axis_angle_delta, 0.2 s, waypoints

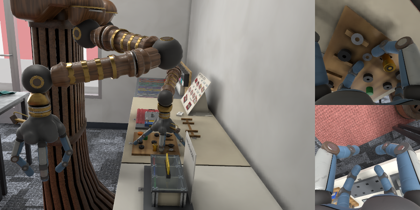R 48 -721 199, 0 0 -100, 94 34 0, 60, tips 0 -40 179, 40 0 179, 0 40 179, -40 0 179. L 451 -173 12, 0 0 -100, -16 -99 0, 34, tips 0 26 163, 144 0 159, 0 -27 163, -146 0 158. Base. Camera 349 -1459 644, 5 96 -29, 100 -3 5

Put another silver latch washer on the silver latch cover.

right position: 0.0 0.0 0.0; gripper: 6.0; thumb: 0.0 0.0 0.0; index: 0.0 0.0 0.1; middle: 0.0 0.0 0.1; ring: 0.0 0.0 0.1
left position: 0.0 0.0 -0.2; gripper: 3.2; thumb: 0.0 -0.2 0.1; index: 0.2 0.0 -0.2; middle: 0.0 0.2 0.0; ring: 0.0 0.0 0.0
base: 0.0 0.0 0.0
